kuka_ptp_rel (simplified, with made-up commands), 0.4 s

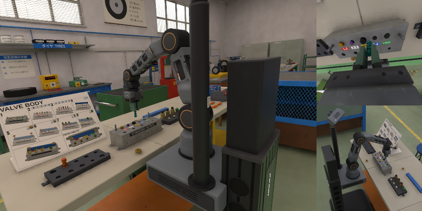R joints 0 9 111 1 60 -1, 455 3 1009, 1 1 -100, 2 -100 -1, 14. Torso joints 465. Base. Camera -321 617 1262, 67 -70 -24, -73 -68 -7

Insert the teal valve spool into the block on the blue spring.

PTP_REL {A1 2.15, A2 2.21, A3 4.23, A4 -0.06, A5 -6.56, A6 -2.12}
GRIP(0.0)
